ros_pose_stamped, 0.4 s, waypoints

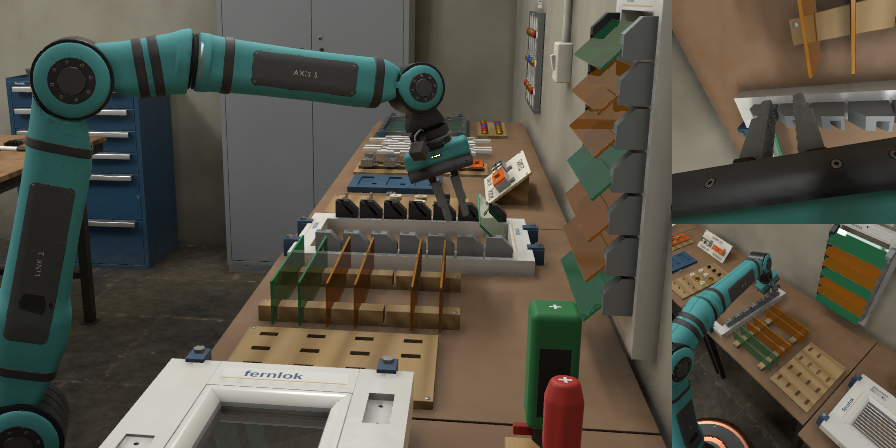R 811 26 125, 32 -10 -94, -90 28 -33, 20. Base. Camera 392 -1343 483, 14 96 -26, 99 -15 -1
pose: {position: {x: 0.8105, y: 0.0256, z: 0.1252}, orientation: {x: -0.585, y: 0.793, z: -0.137, w: 0.099}}
gripper: {position: 0.0195}
base: {forward: 0.0000, left: 0.0000, turn_left: 0.000}

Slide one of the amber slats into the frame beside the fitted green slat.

pose: {position: {x: 0.7564, y: -0.0979, z: 0.1269}, orientation: {x: -0.594, y: 0.805, z: -0.004, w: 0.001}}
base: {forward: -0.0001, left: -0.0001, turn_left: 0.000}
